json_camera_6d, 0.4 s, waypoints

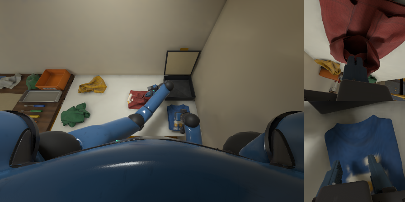R 202 98 741, 0 -2 100, 100 0 0, 50. L -40 -47 833, -67 24 70, -2 94 -34, 2. Base. Head 0 63. Camera 811, 0 -46 -89
{"right": {"position": [0.202, 0.098, 0.741], "rotation": [0.005, -1.000, -0.015, 1.000, 0.005, -0.002], "gripper": 0.050}, "left": {"position": [-0.040, -0.047, 0.833], "rotation": [0.744, 0.240, 0.623, -0.020, 0.941, -0.338], "gripper": 0.002}, "base": [0.000, 0.000, 0.000], "head": [0.003, 1.098]}

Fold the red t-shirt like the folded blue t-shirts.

{"right": {"position": [0.202, 0.098, 0.741], "rotation": [0.005, -1.000, -0.014, 1.000, 0.005, -0.004], "gripper": 0.050}, "left": {"position": [-0.060, -0.065, 0.798], "rotation": [0.843, 0.122, 0.524, -0.016, 0.979, -0.202], "gripper": 0.001}, "base": [0.000, 0.000, 0.000], "head": [0.006, 1.097]}
